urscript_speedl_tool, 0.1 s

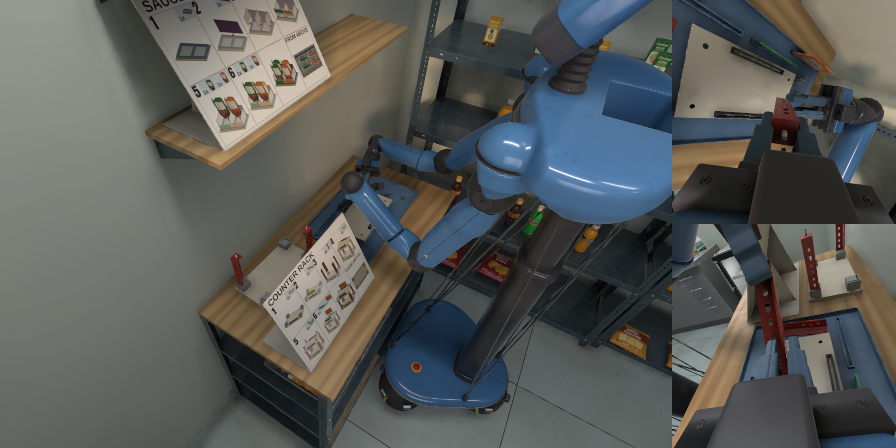R 123 1003 1155, -32 33 -89, -91 14 39, 13. L 97 946 1077, 12 72 68, 19 -69 70, 28. Base. Camera 1984, 2 73 69, 100 -2 0

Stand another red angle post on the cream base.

speedl(in_tool([0.003, -0.002, -0.045, 0.00, 0.00, 0.00]), a=5) # right
rq_move(219) # right
speedl(in_tool([0.000, 0.000, 0.000, 0.00, 0.00, 0.00]), a=5) # left
rq_move(255) # left
set_base([0.000, 0.000, 0.00])
